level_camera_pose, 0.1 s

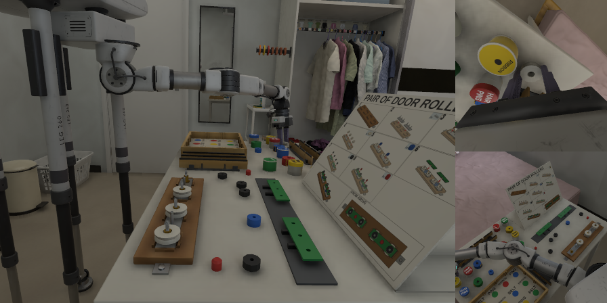R 276 259 1233, 12 99 -11, 68 0 73, 40. Base. Camera 274, 1 25 97, 100 -4 0
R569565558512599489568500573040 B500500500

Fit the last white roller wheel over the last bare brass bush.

R569564558512599489569500572030
